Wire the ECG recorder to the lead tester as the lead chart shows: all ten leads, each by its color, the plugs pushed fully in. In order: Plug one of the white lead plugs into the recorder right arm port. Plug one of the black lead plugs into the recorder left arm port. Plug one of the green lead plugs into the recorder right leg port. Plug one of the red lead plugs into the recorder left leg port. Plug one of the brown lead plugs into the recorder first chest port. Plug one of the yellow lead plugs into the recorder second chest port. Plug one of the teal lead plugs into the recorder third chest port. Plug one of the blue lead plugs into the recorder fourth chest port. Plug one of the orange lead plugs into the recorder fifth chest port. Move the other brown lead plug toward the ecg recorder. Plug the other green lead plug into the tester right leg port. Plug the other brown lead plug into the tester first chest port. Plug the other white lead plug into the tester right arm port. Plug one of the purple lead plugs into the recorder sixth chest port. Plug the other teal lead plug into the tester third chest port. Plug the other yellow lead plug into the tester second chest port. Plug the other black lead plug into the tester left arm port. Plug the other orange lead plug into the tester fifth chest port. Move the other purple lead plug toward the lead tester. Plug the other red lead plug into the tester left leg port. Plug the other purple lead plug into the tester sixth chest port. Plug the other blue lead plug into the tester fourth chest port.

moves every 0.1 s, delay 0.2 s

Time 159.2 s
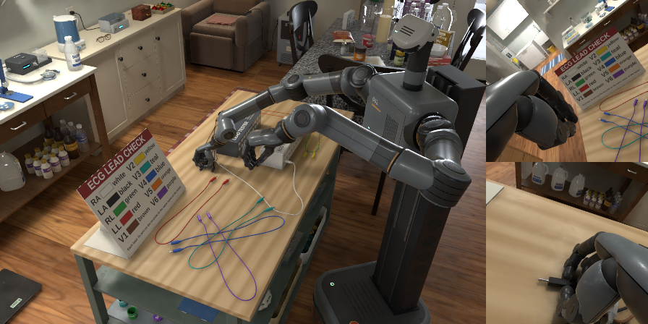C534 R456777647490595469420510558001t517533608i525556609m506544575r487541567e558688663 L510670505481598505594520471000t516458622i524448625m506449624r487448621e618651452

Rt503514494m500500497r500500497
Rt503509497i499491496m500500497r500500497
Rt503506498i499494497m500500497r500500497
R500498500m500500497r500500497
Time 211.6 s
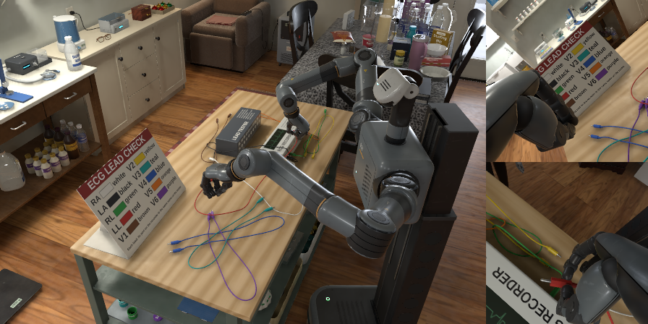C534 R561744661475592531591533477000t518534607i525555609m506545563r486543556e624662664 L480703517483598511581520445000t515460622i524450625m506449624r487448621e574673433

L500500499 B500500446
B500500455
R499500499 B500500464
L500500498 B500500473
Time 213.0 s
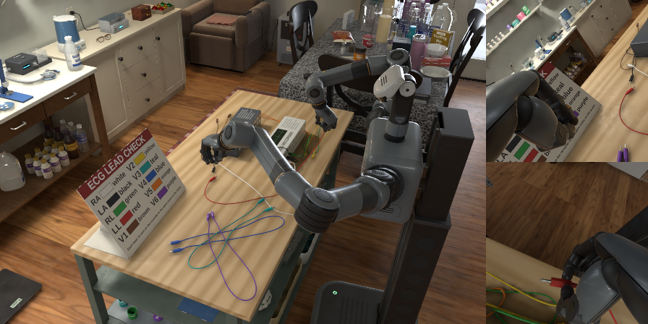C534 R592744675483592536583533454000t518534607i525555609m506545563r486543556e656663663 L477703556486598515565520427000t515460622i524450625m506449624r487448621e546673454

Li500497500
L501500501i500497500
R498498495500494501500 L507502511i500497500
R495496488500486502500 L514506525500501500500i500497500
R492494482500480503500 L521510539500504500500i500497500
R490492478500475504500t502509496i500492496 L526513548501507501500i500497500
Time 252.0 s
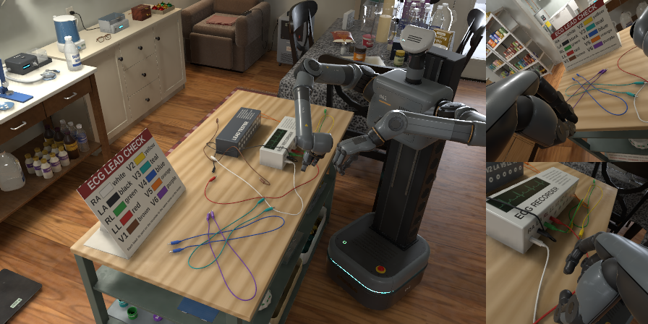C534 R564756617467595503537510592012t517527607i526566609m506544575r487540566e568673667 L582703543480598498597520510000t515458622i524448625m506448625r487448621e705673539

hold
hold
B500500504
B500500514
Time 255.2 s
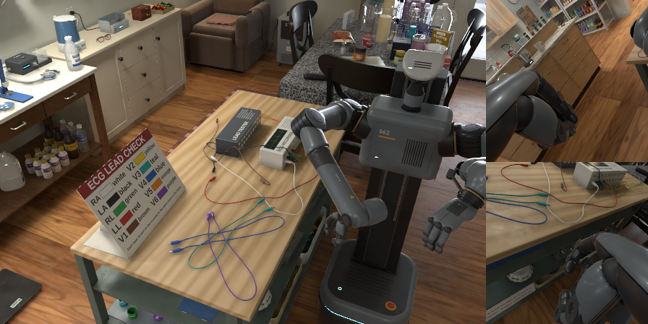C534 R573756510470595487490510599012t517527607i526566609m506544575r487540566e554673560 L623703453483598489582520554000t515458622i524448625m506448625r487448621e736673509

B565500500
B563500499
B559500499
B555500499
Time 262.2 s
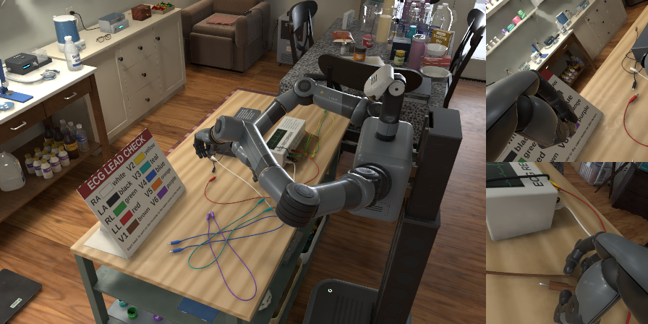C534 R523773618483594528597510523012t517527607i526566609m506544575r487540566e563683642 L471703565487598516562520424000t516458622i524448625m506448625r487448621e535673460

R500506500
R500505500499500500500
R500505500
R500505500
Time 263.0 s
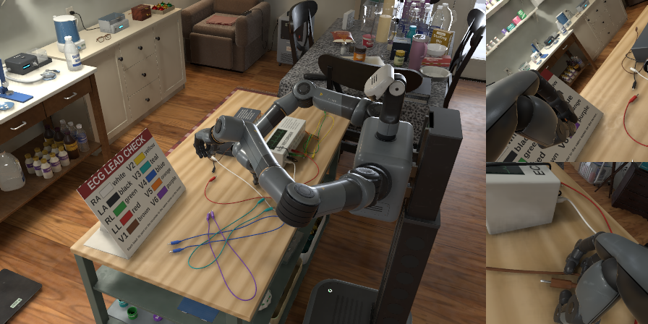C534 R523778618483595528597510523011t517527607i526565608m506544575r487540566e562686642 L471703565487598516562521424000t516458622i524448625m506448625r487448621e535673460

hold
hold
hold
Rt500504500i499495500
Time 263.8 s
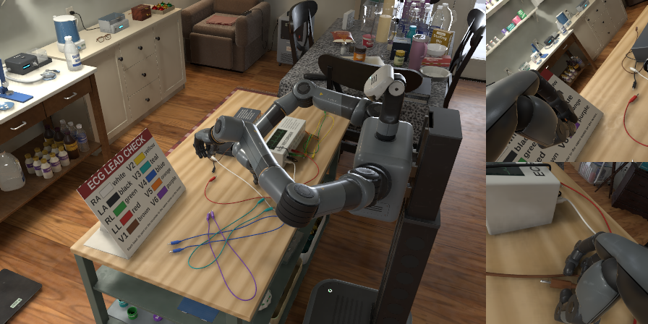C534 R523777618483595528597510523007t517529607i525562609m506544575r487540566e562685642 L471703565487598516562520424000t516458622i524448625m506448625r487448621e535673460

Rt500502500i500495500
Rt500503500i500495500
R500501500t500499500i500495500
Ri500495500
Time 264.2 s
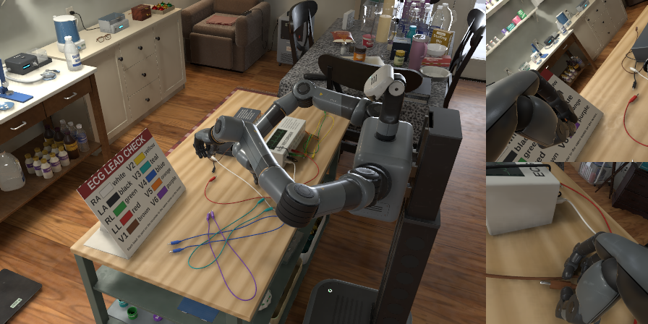C534 R523777618483595528597510523002t517531608i525557609m506544575r487540566e562685642 L471703565487598516562520424000t516458622i524448625m506448625r487448621e535673460

Rt501506497i500494496m500500499r500500499
Rt502515494i499489492m500500497r500500497
Rt503520491i499485489
Rm500500497r500500497
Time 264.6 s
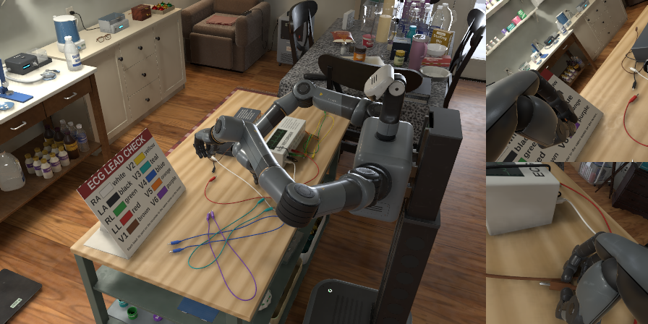C534 R523777618483594528597510523001t517530608i524553609m506544575r487540566e562685642 L471703565487598516562521424000t516458622i524448625m506448625r487448621e535673460

Rm500500497r500500497
Rt503519491m500500497r500500497
R500500500t502517491i499486490r500500499
R500501500500501500500t501509495i500496495m500500502r500500502
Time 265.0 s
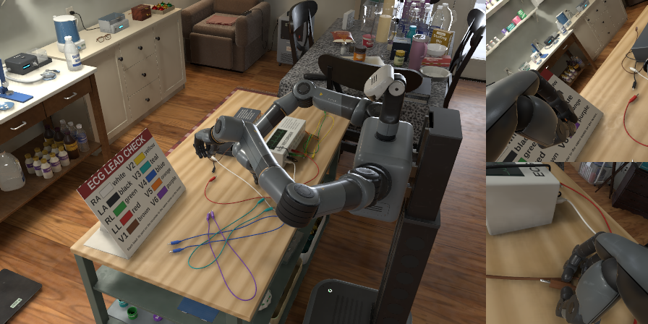C534 R523777618483594528597510523000t517532608i524553609m506544571r487540562e562685642 L471703565487598516562520424000t516458622i524448625m506448625r487448621e535673460

Rt500499499i501508498m500500505r500500505
Rt500494501i501512500m500500506r500500505
Rt500492502i501512501
Rt500495500
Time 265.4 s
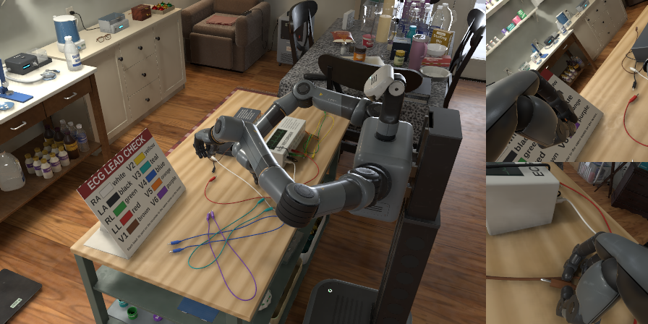C534 R523777618484594528597510522000t517533607i525556608m506544571r487540563e562685642 L471703565487598516562520424000t516458622i524448625m506448625r487448621e535673460

Ri501506501
hold
R500499501
R500497500i500502501
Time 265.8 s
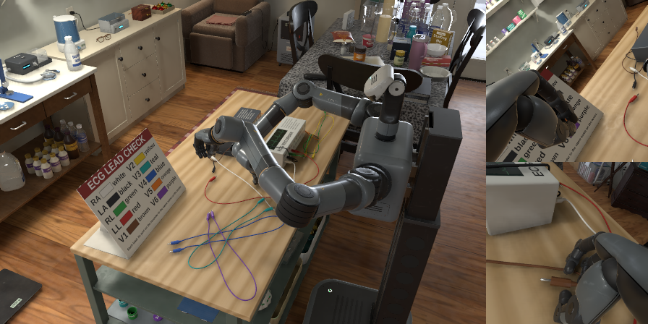C534 R523777618484594528597510522012t517527608i526566608m506544575r487540567e562685642 L471703565487598516562520424000t516458622i524448625m506448625r487448621e535673460

R500493500i500500501
R499489499i500498500
R496489498i500497500
R494490496
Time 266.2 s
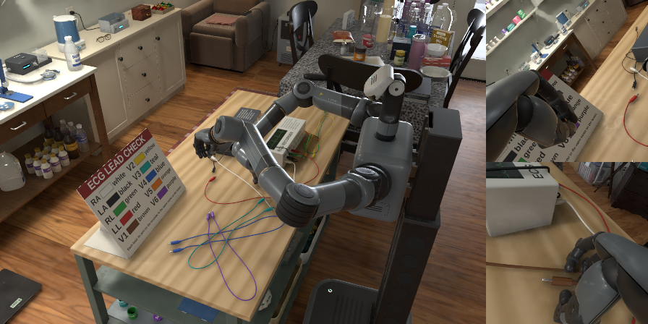C534 R523776618484595528597510522013t517527607i526569609m506544575r487540567e562685642 L471703565487598516562520424000t516458622i524448625m506448625r487448621e535673460

R494493496
hold
hold
hold
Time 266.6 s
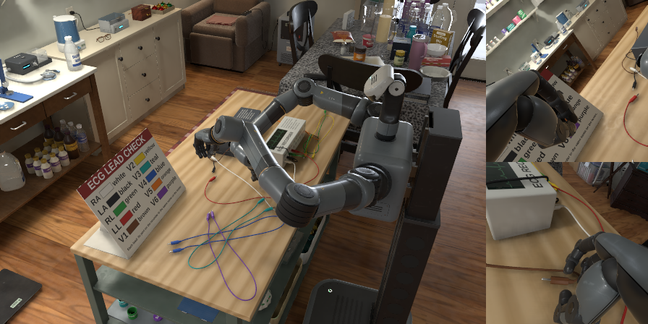C534 R521772617484594528597510522012t517527607i526566609m506544575r487540567e562683641 L471703565487598516562520424000t516458622i524448625m506448625r487448621e535673460

R505504502499496500500
R510508503499493500500
R508509503
R503508501
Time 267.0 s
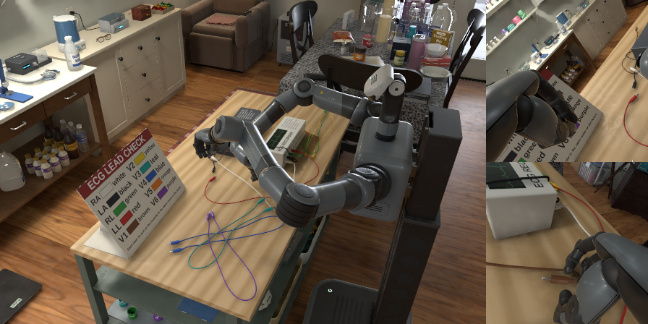C534 R522772617483595527596510524012t517527607i526566609m506544575r487540567e562683641 L471703565487598516562520424000t516458622i524448625m506448625r487448621e535673460

R498506499
R496504497
R496503497
R497503498
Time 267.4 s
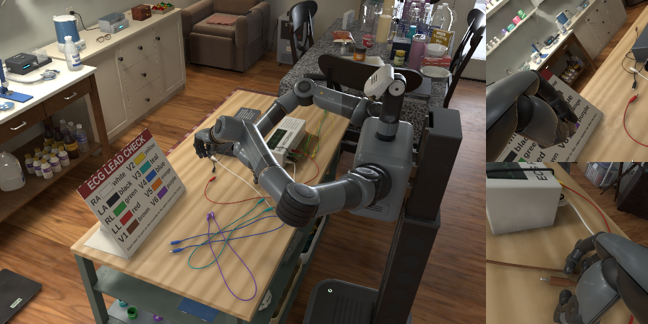C534 R523776617482595526595510528012t517527607i526566609m506544575r487540567e562684642 L471703565487598516562520424000t516458622i524448625m506448625r487448621e535673460

R498501499
hold
hold
R500500500
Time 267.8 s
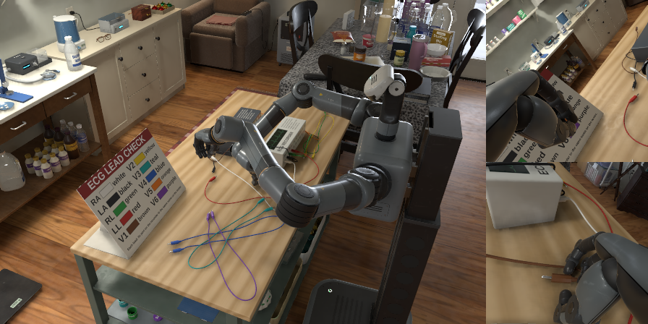C534 R522777617482595526595510528012t517527607i526566609m506544575r487540567e561685641 L471703565487598516562520424000t516458622i524448625m506448625r487448621e535673460

hold
R500502499501499500500
R500504499
R500505499
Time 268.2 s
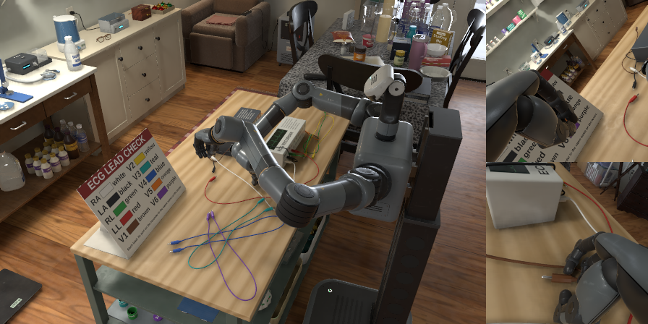C534 R522777617482595526595510528012t517527607i526566609m506544575r487540567e561685641 L471703565487598516562520424000t516458622i524448625m506448625r487448621e535673460

R500506500
R500500500
hold
hold
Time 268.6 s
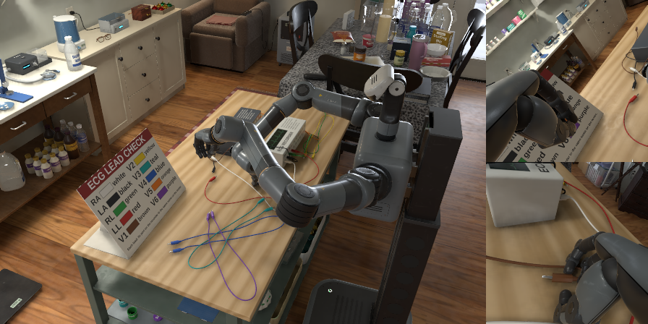C534 R522778616482594528595510529012t517527607i526565608m506544575r487540567e561686640 L471703565487598516562521424000t516458622i524448625m506448625r487448621e535673460

hold
hold
R500500500
Rt500503500i500496500
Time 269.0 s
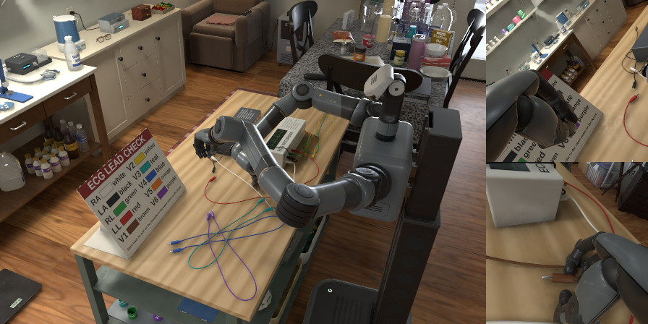C534 R522778616482594527595510529012t517527607i526566609m506544575r487540567e561686640 L471703565487598516562520424000t516458622i524448625m506448625r487448621e535673460

R500500500499501500500t500504500i500495500
Ri500495500
Rt500503500i500495500
Ri500495500
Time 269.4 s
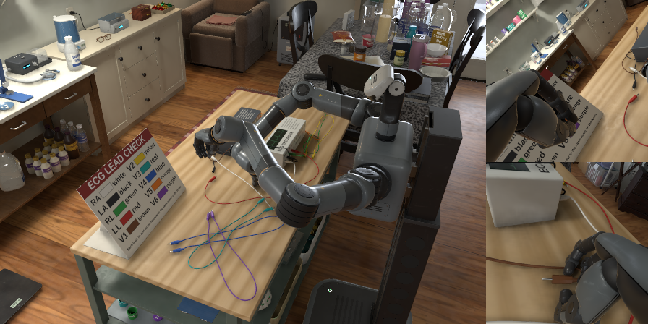C534 R522778616482595527595510528008t517529607i525563609m506544575r487540567e561686640 L471703565487598516562520424000t516458622i524448625m506448625r487448621e535673460

Rt500502500i500495500
Rt500502500i500495500
Rt500503500i500495500
R500501500t500500499i500498499
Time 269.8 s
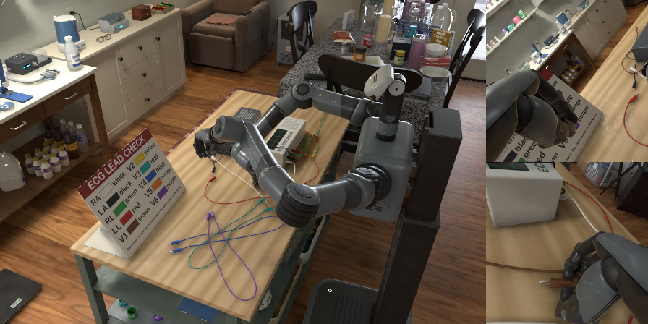C534 R522778616482595527595510528002t518532607i525557609m506544575r487540567e561686640 L471703565487598516562520424000t516458622i524448625m506448625r487448621e535673460

Rt501508497i500492495m500500498r500500498
Rt502514493i499486491m500500497r500500497
Rt503518492i499484490
Rt502514493i499487492m500500497r500500497
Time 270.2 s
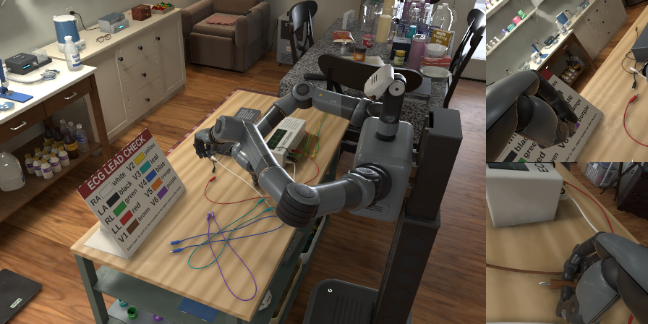C534 R522778616482595527595510528000t517532607i525555609m506544575r487540566e561686640 L471703565487598516562520424000t516458622i524448625m506448625r487448621e535673460

Rt502510496i499491495m500500497r500500497
Rt502508497i499492496m500500497
R500496500m500500497r500500497
R500482500t502509496i499491495m500500497
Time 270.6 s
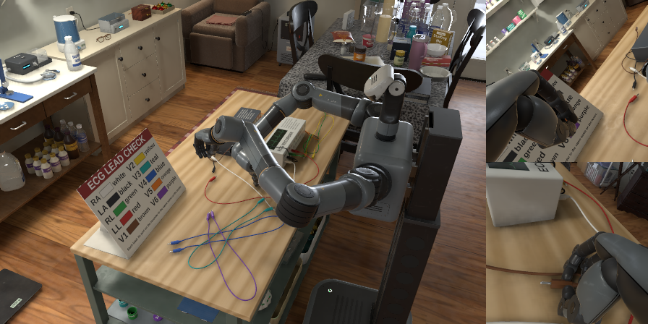C534 R522778616482595527595510528000t516534607i525554609m506544571r487540562e561686640 L471703565487598516562520424000t516458622i524448625m506448625r487448621e535673460

R500466501500499501500t502509496m500500497r500501497 L503501504
R500452501499497502500m500500497 L511503515
R503444502498495503500m500500497r500501498 L519507527499502500500
R509442507498493503500t503511496i499490494r500501499 L525511539499505499500
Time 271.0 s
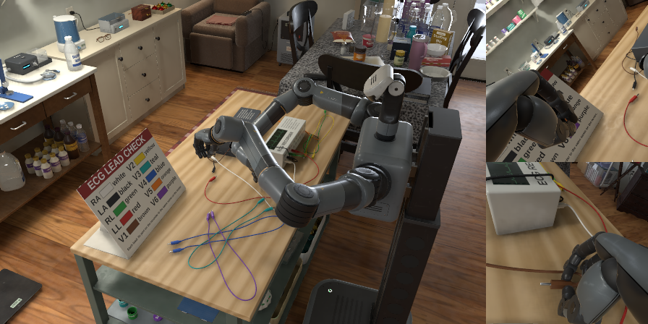C534 R522770616481595526595511529000t516534608i525554609m506544567r487540559e563681642 L471703565487598516562520424000t516458622i524448625m506448625r487448621e535674460

R518448515497492503500t503512494i499488492m500501498r500501499 L530514546499507499500
R532463526497492503500t504514493i499487491r500501499 L532516549498509499500e482502531
R544477536497492504500t504516492i499485490 L533517551497511498500e482501536
R550487540497492504500t505517492i499484489 L534516552497512498500e482504540
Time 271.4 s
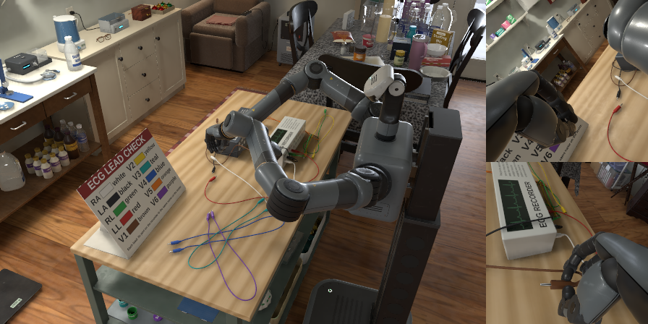C534 R525746619474594520591517538000t516534608i525554609m506544564r487542557e574667650 L481708581489598515557519420000t516458622i524448625m506448625r487448621e528675468

R551494541496492503500t505517491 L534516551497513499500e484506542
R550498540496491502500 L533517550498513499500e488504543
R549500539497491502500 L533518550498513499500
R548501538497492503500 L533518550497513499500
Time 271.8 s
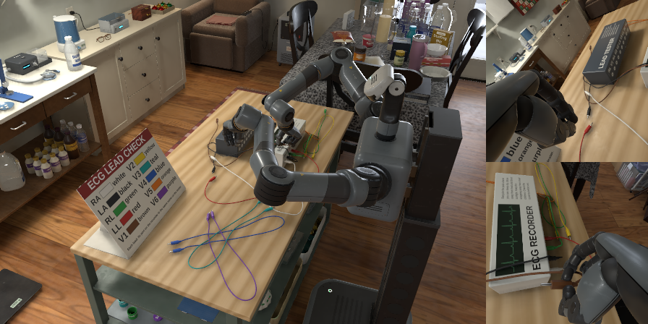C534 R546739635466593511584525548000t515535607i525554609m506545563r486542556e603662667 L496715603494599512542513410000t516458622i524448625m506448625r487448621e520676485

R546502537496492502500 L532518550497513499500
R545505535497493501500 L532519549497513499500
R543509533497493501500 L532521549497513500500e506509552
R539518531497493502500e570534469 L531522549498512500500e512508553
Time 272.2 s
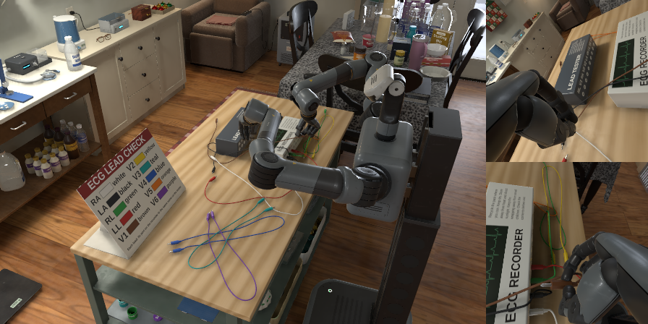C534 R566739651460592500575533557000t515535607i524553609m506545563r486542556e641671673 L510723625498600507524507403000t516458622i524448625m506448625r487448621e517679507

R529530527497493502500e549526471 L530524548498511500500e516511552
R508544518497493501500e515507490 L528527546498510500500e519516551
R491550511497494501500e486492509 L524529542498509500500e522518546
R484544508498496501500e474486517 L517529533499506500500e520517536
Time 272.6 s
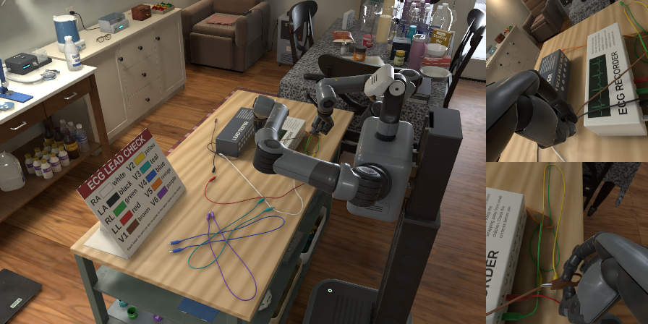C534 R580745662457590492568538562000t515535607i524553609m506545563r486542556e671684661 L523732644500600503507503400000t516458622i524448625m506448625r487448621e522684531

R487532506498498501500e473486515 L511523522500504500500
R493516502 L505511510
R498504499500500500500
Rt504515493i499486491
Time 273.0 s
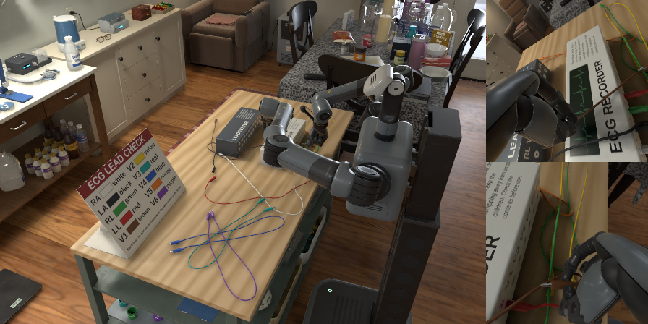C534 R577766668457589484562542566000t515535607i524553609m506545563r486542556e662680666 L533745662501600499495499400000t516458622i524448625m506448625r487448621e531691548

Rt503510496i499490494r500501499 L499500499
Rt503508497i499491495
Li500502500
Rt504509496r500500501
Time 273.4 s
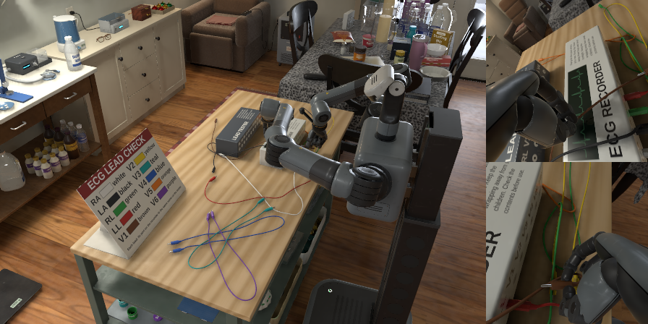C534 R576767667457589484562542566000t515535608i524553610m506545563r486543556e661679667 L533746662500600500495500400000t516458622i524448625m506448625r487448621e531691548

hold
Li500502499
hold
R497502502499501499500 L500505499
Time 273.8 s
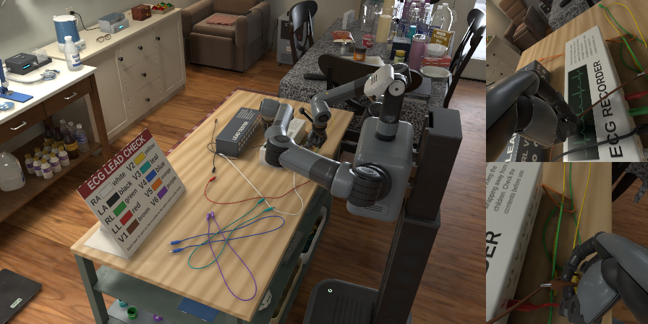C534 R576767667457589484562542566000t515534608i524554610m506545563r486543556e661679667 L533746662500600500495500400000t516458622i524448625m506448625r487448621e531691548

R492506503497504497500 L499512498500501500500
R490507504496506496500 L498515499
R490506504496506496500i499491494 L498514500
R491504503496505497500t503510495i499490493 L500511500
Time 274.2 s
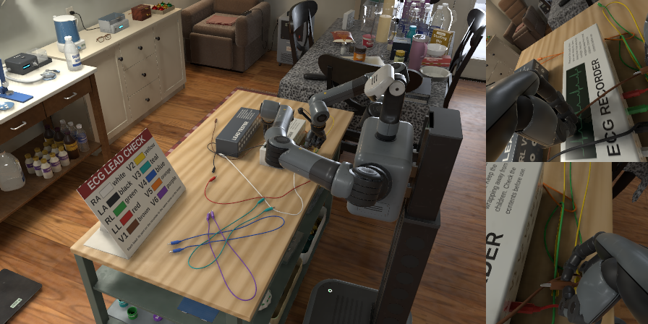C534 R575768668458589483565542563000t515534608i524554610m506545563r486543557e657678669 L533748662500600500494500400000t516458622i524448625m506449625r487448621e531693548

R492503503497505497500t503509496i499491494 L501509499t501497499i500506499m500504499r500504500
R493502503498504497500 L501511498t502486495i499511496m500506498
R494502503 L501513498499500499500t504476489i499517493m500509496
R495501502 L501513497t505473487i499518491m500509495
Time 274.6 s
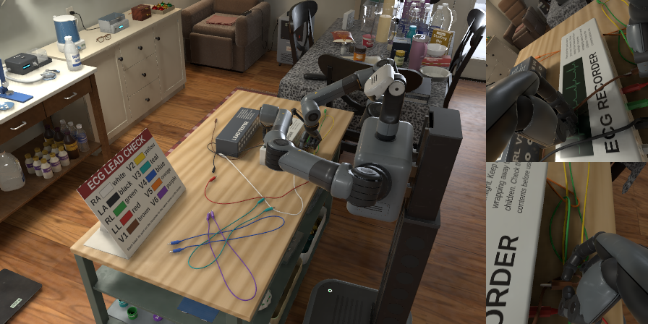C534 R571770670462590481572542555000t515534608i524554610m506545563r486543557e647676672 L532752662500600501494501400000t516459622i524449625m506449625r487449621e531695548

R496500502
R496500502 Li499518492
R495500502
R496500502 L501513497
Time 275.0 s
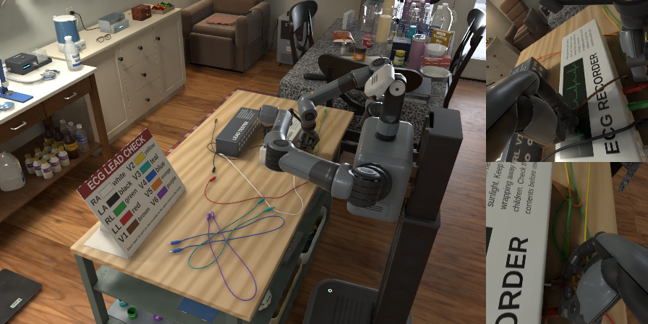C534 R569770670463591481574541554000t515534608i524554610m506545563r486543557e644675673 L532752662500600502494502400000t515456622i524450625m506450624r487452621e531695548

Lt506475488m500509496
hold
R498501501
hold
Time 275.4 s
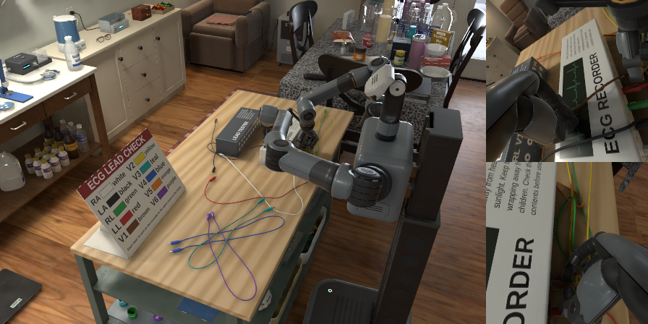C534 R568770671463591481574541554000t515534608i525554610m506545563r486543557e643675673 L532752662500600502494502400000t515456622i524451624m506450624r487452621e531696548

Rt503510496i499490494
R498500501t504513494i499488492 L501513497
R496499501499500500500t504514493i499486491
R494499501t505516492i499485489 L501514497
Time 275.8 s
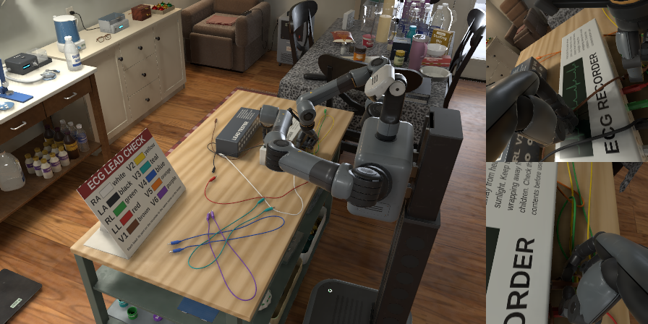C534 R568771671463591481574541554000t515534608i525554610m506545563r486543557e643675674 L532752662500600502494502400000t515456622i524451624m506450624r487452621e531695548

R493500501t505517491i499483488
R491500502t506518490i499482487 L501515497
R490500503
R490500503
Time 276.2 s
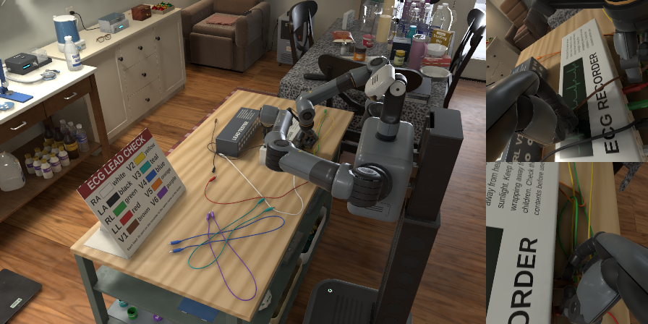C534 R567770671463591481574542553000t515535608i525554610m506545563r486543557e642675674 L532752662500600502494502400000t515456622i524451624m506450624r487452621e531696548

R489500504
R488500505
R488500505
R490500503 L501515497
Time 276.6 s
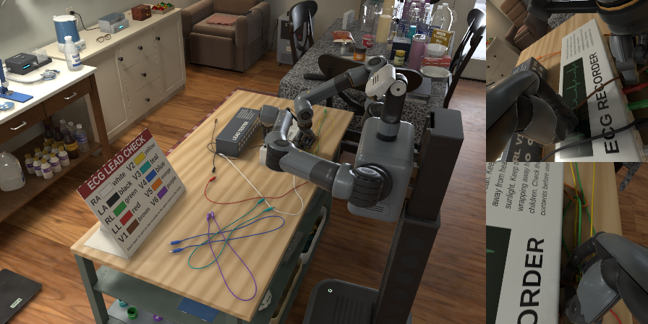C534 R566770671463591481574541553000t514536607i525554610m506545563r486543557e640675674 L532752662500600502494502400000t515456622i524451624m506450624r487452621e531696548

hold
hold
R495500500t507517491
R500500498t507513493i499485490m500500502r500499501
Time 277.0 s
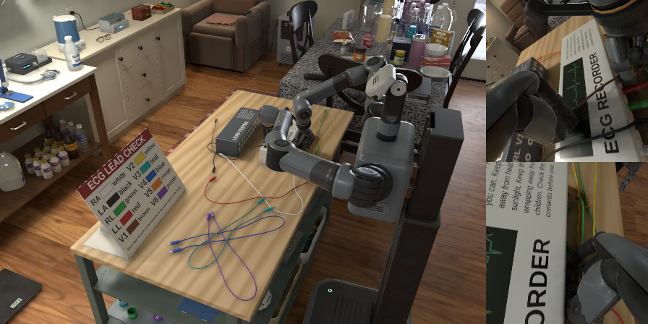C534 R565770672463591481574541553000t513536607i525554610m506545563r486543557e638675674 L532752662500600502494502400000t515456622i524451624m506450624r487452621e531696548

R501500498t505503498i500497495m500499505r500499504
R502500498t503494500i501509498m500499510r500497508 L501513497
R501501498t503491501i501511499m500500507r500499507 L500505498499500500500
Rt502490502i501511500m500500506r500499505 L499495498500500500500
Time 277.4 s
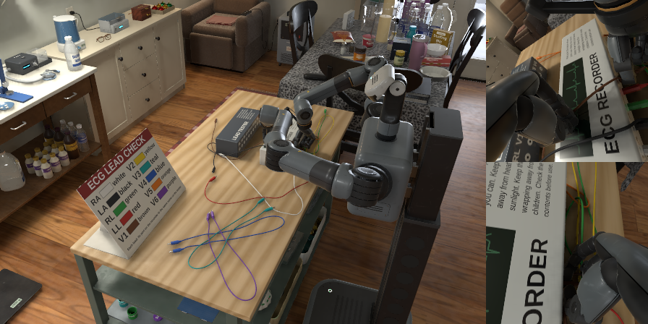C534 R565770672462591481574542553000t514536607i525555610m506545565r487542558e640675674 L532752662500600502494502400000t515456622i524451624m506450624r487452621e531696548

R501500500t501494501i501506501m500500503r500500503e500501500 L496484494501499500500e494488492
R502497500i500501500 L492473487
R504484502501498500500t501498499 L486466475501496500500
R505469505501494499500t500499499i500499500 L480461465501493500500
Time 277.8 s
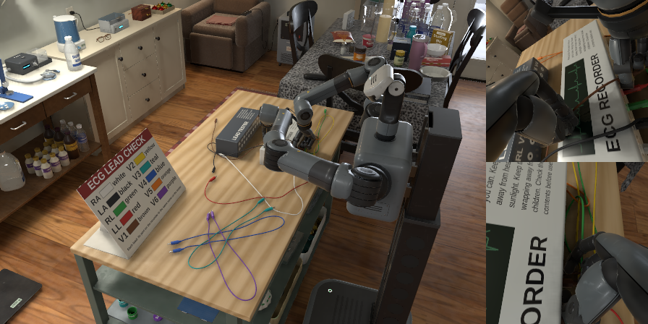C534 R565770671463591480574542553012t517527608i526567609m506544574r487541566e641675674 L531749661500600502495502400000t514456622i524451624m506449625r487452621e530693546

R505459505503484498500 L474463457502491500500t504487495i499508496m500504497r500496500
R503455503505474498500t500501500 L471468453502489500500i499507496e483480449
R500456498506468498500t500501500 L468472450502488500500t505480491i499512494m500507496e487482446
R496460492507466498500 L467474448502488500500t504482492i499511495m500506497e491487445
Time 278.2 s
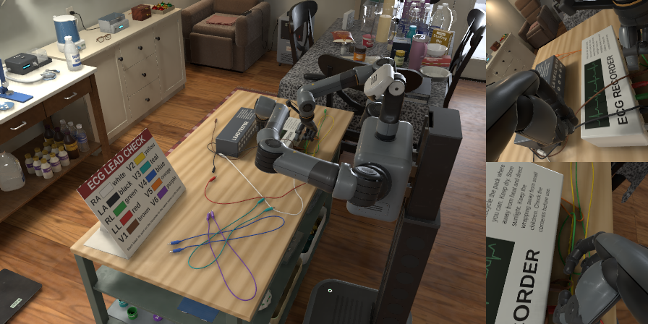C534 R567759673466591478567540563013t518526607i526566609m506544575r487541566e649675672 L524733647499600505503505400000t515456622i524451625m506449625r487452621e522685530

R490469483507466499500 L466478448503487500500t503490496i499507497m500504498e496489446
R486479475507466500500 L465481448503486500500t502499499i500502499m500501499
R484490470507466501500 L465482448502487500500t501503500i500500499m500501500
R484499468506467502500 L466483448502487500500i500501500m500501500
